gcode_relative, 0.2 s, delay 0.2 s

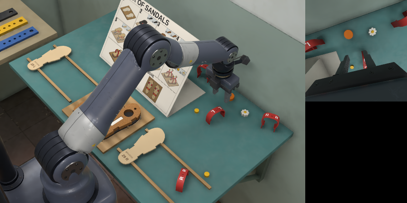R 667 -36 78, 13 0 -99, 0 -100 0, 44. Base. Camera -180 -645 1176, 44 50 -75, 76 -65 0

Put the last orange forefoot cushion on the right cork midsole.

G91 G1 X16.2 Y3.8 Z-9.9 A0.0 B-0.7 C0.0 S43.8
